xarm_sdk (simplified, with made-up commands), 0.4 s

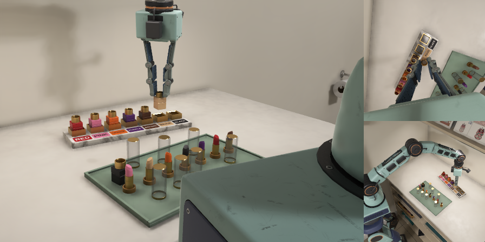R 685 -71 112, 5 -5 -100, -64 -76 1, 20. Camera -92 263 328, 84 -43 -34, -44 -90 4
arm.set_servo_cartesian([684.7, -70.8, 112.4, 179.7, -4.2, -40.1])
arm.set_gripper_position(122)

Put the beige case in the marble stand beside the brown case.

arm.set_servo_cartesian([717.9, -85.6, 90.7, 180.3, -5.0, -41.0])
arm.set_gripper_position(104)
